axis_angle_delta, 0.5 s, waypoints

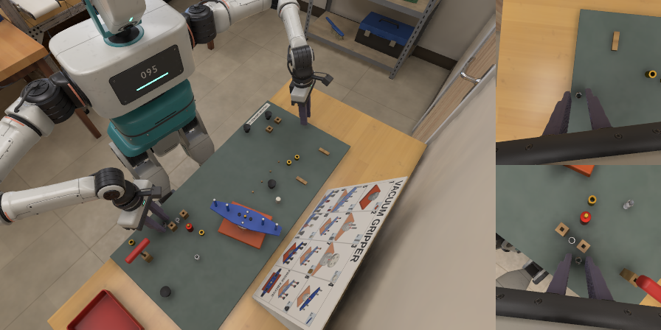R 371 -207 31, 16 13 -98, 65 -76 0, 28. L 392 419 49, 19 9 -98, 42 -91 0, 30. Base. Camera 774 -196 863, -39 33 -86, 67 74 -2

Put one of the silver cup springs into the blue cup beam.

right position: 0.0 0.0 -0.3; gripper: 0.0
left position: 0.0 0.0 0.0
base: 0.0 0.0 0.0
